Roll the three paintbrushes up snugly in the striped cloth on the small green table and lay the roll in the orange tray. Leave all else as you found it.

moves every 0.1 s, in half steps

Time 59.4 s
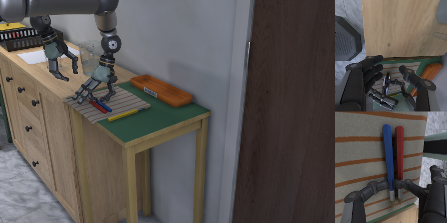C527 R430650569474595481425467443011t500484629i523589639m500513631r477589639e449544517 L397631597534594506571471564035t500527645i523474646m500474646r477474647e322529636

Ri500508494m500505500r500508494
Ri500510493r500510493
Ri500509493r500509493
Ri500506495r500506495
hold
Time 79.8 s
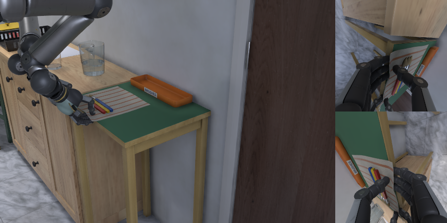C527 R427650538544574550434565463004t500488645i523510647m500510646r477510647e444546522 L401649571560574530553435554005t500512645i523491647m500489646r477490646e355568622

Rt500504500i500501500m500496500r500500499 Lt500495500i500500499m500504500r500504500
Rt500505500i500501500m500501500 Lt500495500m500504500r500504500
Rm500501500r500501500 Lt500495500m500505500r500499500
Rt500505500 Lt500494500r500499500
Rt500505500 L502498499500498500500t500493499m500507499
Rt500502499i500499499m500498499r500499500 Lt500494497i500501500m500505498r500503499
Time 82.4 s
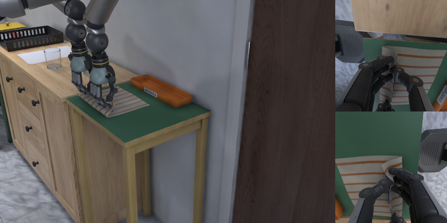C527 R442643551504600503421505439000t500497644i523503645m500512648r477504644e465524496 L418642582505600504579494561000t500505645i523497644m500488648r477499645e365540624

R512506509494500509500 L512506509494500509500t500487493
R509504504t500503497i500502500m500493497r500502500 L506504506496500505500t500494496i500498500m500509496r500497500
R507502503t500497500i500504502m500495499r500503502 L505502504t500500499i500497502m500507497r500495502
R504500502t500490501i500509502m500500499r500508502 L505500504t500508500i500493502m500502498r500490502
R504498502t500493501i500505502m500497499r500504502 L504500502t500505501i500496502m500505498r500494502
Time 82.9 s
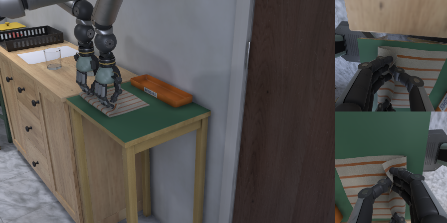C527 R445644553500600500421500439000t500494644i523507646m500511647r477507646e465526497 L420643584500600500579500561000t500506644i523494646m500489648r477495646e366540623

R504498502t500490501i500506501m500501499r500506501 L504498502t500509501i500495501m500501498r500494501
R505494504t500496501i500502501m500501500r500502501 L505494504t500504500i500498500m500500499r500498500
R509488506t500495500i500505500m500504500r500505500 L510486508t500506500i500495500m500496500r500495500
R517482513t500498500i500502500m500502500r500502500 L516482511t500501500i500498500m500498500r500498500
R529478520t500495500i500505500m500505500r500505500 L526478519t500504500i500495500m500495500r500495500
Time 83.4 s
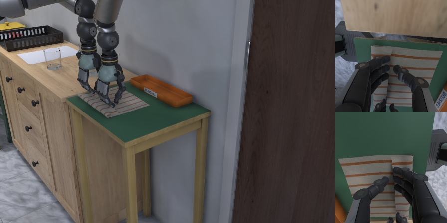C527 R447642555500600500421500439010t500485645i523513647m500513647r477513647e464525497 L423641586500600500579500561007t500514645i523488646m500489646r477488646e367539623

R538478528t500493500i500507500m500507500r500507500 L538478531t500506500i500493500m500493500r500493500
R551484537t500490500i500510500m500510500r500510500 L548484541t500510500i500490500m500490500r500490500
R557492540t500499500i500501500m500501500r500501500e483504529 L553492545t500502500i500499500m500499500r500499500
R556496538t500498500i500501500m500502500r500501500e481504530 L550496544t500502500i500498500m500498500r500498500
R546498533500500500500t500496500i500503500m500503500r500503500e483510527 L542498538t500504500i500496500m500496500r500496500
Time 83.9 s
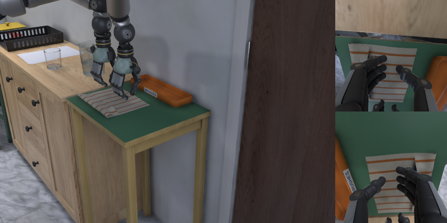C527 R460639564500600500421500439023t500478645i523520647m500520647r477520647e461524502 L435638596500600500579500561020t500520645i523482646m500482646r477482646e372537619

R532498522t500493500i500507500m500507500r500507500e490516518 L530498526t500508500i500492500m500492500r500492500
R519498512e492516514 L518498515i500493500m500493500r500493500
R508498505e497512507 L508498505t500505500
hold
Lm500499500
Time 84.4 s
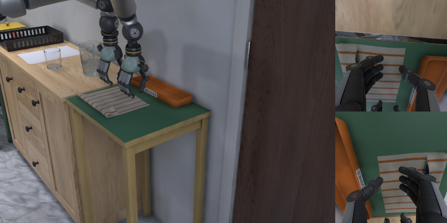C527 R467639569500600500421500439036t500472645i523526647m500526647r477526647e460527504 L441638601500600500579500561035t500528645i523474646m500474646r477474646e375537617

hold
R501502497 L499500498
R502508496 L501508497
R502518496501500497500 L503518498502500499500
R505528497504500495500 L506530499502500496500
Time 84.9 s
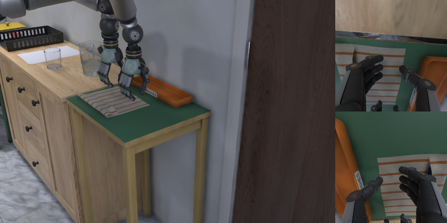C527 R468642568501600500421501439037t500472645i523526647m500526647r477526647e460528505 L442641601501600501579499561036t500528645i523474646m500474646r477474646e375538616

R506534499 L508536498504500495500
R505534497503500498500 L506532499
R503526498e501530502 L503524498
R501514497e502528499 L502514499
R499512498e501526502 L499508498
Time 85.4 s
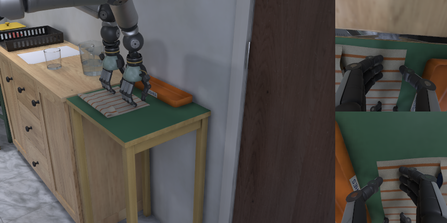C527 R469648568502600502421503439036t500472645i523526646m500526646r477526646e461534504 L443648601503600502579496561036t500528645i523474646m500474646r477474646e377542614

hold
Ri500501501 Li500499501m500499501
Rm500501501 L500506500r500499501
Lm500498501r500498501
R498510497m500501501 L499506498
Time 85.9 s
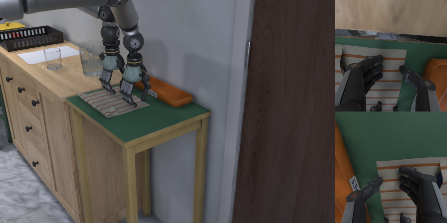C527 R469648568502600502421503439036t500472645i523526646m500526646r477526646e461535504 L443648601503600502579497561036t500528645i523474646m500474646r477474646e377543614

R496510493i500502501r500501501 L495508496501500497500i500499501
R492510491m500502501 L489508490
R483508484501500497500i500503502r500502501 L482508485i500498501m500498501
R477508481i500504502r500504501 L477506481
R476508480i500505502m500505502 L474506481i500495502m500496502
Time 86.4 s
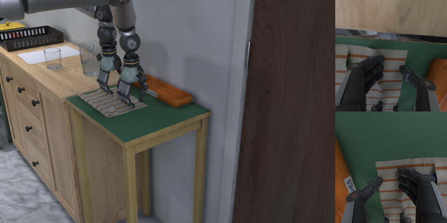C527 R466648566503600502421504439034t500472645i523523646m500524646r477524646e462534502 L440648599504600503579496561035t500528645i523476646m500475646r477475646e375543616

R479508480498500501500i500506502r500505501 L478508483499500503500r500497502
R483508484496500505500i500507502m500505502 L483508487496500505500i500494502
R491508489495500508500m500506502r500505502 L489508493494500506500m500495501r500497501
R494508494497500507500i500507502r500504501 L493510497494500506500i500494501m500495501
R495508496496500505500r500503501 L495510496497500507500r500496500
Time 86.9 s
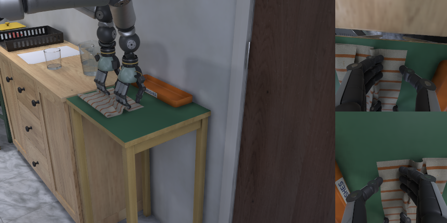C527 R463648564499600500421499439036t500472645i523526647m500526647r477528647e462534502 L438648597500600499579501561036t500528645i523475647m500474647r477474647e375543616

R498508497m500505501 L496508498r500497500
Rt500503500i500499500m500499500r500497500 Lt500499500i500499500m500499500r500501500
R498510497t500504499i500496499m500496499r500496499 L496510500498500501500t500493498i500505499m500504499r500505499
R499510498t500509498i500493498m500493498r500494498 L498510501t500487496i500508498m500508498r500509498
R502510499499500503500t500514496i500491498m500491498r500492498 Lt500484495i500510498m500510498r500510498
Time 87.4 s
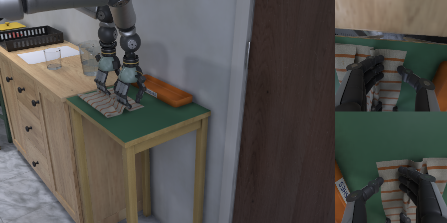C527 R464648565498600499421498439030t500475644i523523646m500523646r477525646e462535503 L438648597498600498579503561024t500520643i523477645m500478646r477478646e376543615

R502508499t500516495i500491498m500491498r500492498 L501508502t500487496i500508498m500508498r500508498
Rt500513496i500493498m500493498r500493498 L502506503498500501500t500491498i500507499m500506499r500506499
R503506501t500509498i500494499m500494499r500494499 L502504503t500494499i500505500m500505500r500505500
R504504502t500506499i500495500m500495500r500495500 L502504503t500509505i500495503m500495503r500495503
R503504501498500501500i500496500m500496500r500496500 L501504502t500508505i500497502m500497502r500498502
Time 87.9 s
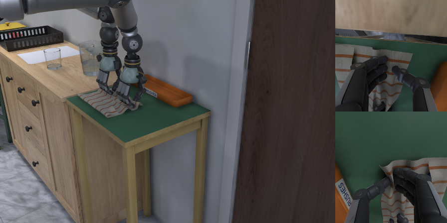C527 R464649565496600498421496439005t500491640i523513644m500513644r477515644e461536504 L439648598497600497579504561012t500513642i523483645m500484645r477484645e377544614

R503504501t500504499i500496500m500496500r500496500 L501504502t500508504i500497502m500497502r500497502
Rt500504499i500496500m500496500r500496500 L501506502t500499500i500501500m500501500r500501500
R502502499 Lt500493498i500504499m500505499r500505499
R502502499t500503500i500497500m500497500r500497500 L500508500501500502500t500489496i500507498m500507498r500507498
R502504499t500504500m500496500 Lt500490496r500506498
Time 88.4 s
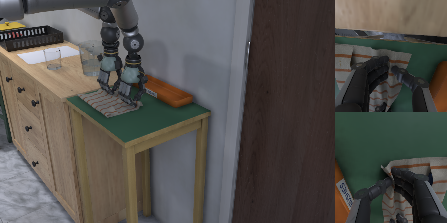C527 R465649566496600497421495439000t500494640i523509644m500511644r477510644e461536505 L440649599497600498579504561002t500507641i523487644m500488644r477488644e378544614

Ri500498500r500497500 L499504498500500500500t500492497i500505499m500504499r500505499
R499500498t500504499i500497500m500495499 L497500499m500503500
R498498497501500497500t500505498m500494499r500497500 L497496499501500497500i500503500r500503500
R498490497502500496500i500497500m500493499 L496488498502500496500t500496499m500504500
R497480495504500495500t500506498 L495478496504500495500t500495499i500502500m500505499r500502500
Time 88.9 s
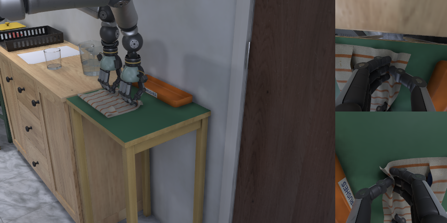C527 R465648566498600498421497439000t500495640i523505644m500511646r477507644e461535504 L440647599498600498579502561000t500503640i523492644m500488645r477492644e377543615

R493470492504500495500i500498500m500492498r500498500 L493470492504500495500i500502500m500506499r500502500e495476508
R489468490t500506498i500498500 L490470492t500495498i500502500r500503499e494478506
R490474492502500499500t500507497m500491497r500498499 L490474492t500495498i500502500m500507498
R494480494i500498500m500490497r500498499 L491480494i500502500m500506498r500503500
R495490496t500507497 Lt500496498i500502500
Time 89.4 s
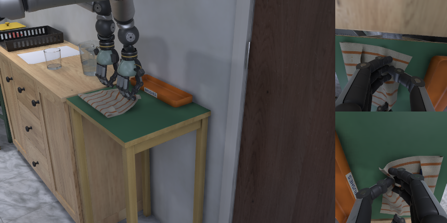C527 R463641564500600500421500439000t500495641i523503644m500511647r477505644e463530500 L438641597500600500579500561000t500501640i523494644m500489646r477495644e374538617

Rr500498500 Lt500508505i500496503m500501501r500495503
R498498497t500508497 Lt500505505i500499503m500504501r500498503
Ri500499499m500489496 Li500500502r500500502
Li500503501m500506500r500503501
Rt500508496i500498500m500488496r500499500 Lt500498499i500502499m500504498r500502499
Lt500491496i500505498m500507497r500505498
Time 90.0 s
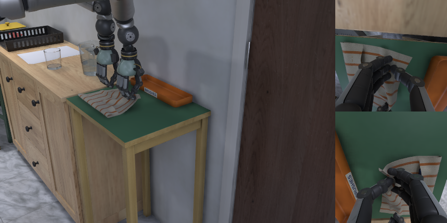C527 R463641564500600500421500439000t500496642i523502643m500512647r477503644e464530500 L438641597500600500579500561000t500507645i523494647m500492648r477495647e374538617

Rr500499500 Lt500492496i500504498r500503498
R503500501t500509496r500498500 L500498500t500499499i500498500m500501498r500497500
R505502504m500487496 L504498502t500513501i500485501m500491499r500485501
R510504508 L508498505t500522502i500477502m500485500r500477502
R517506513i500499499 L510498508t500522501i500480501m500484500r500480501
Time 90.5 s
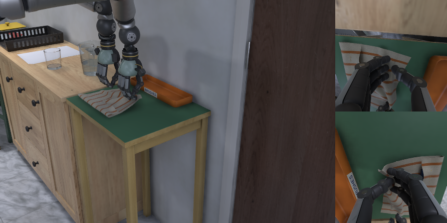C527 R465642565500600500421500439000t500496642i523501644m500512648r477502644e463530501 L439641598500600500579500561011t500513644i523485646m500485647r477485646e375538617

R521510515t500510495m500486495r500498499 L511500510
R520514514 L510502508
R515514510i500499500 L509502506t500504500m500497500
R510512508 L507502503
R508510505 L504502502
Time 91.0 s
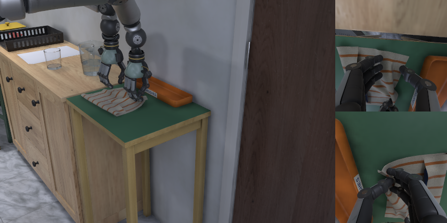C527 R470645569499600500421500439000t500496642i523499643m500512648r477501644e461534505 L442642600500600500579500561037t500528645i523473647m500473647r477473646e376539615

R504506502 L501502502
R501502502
R500500500
hold
hold
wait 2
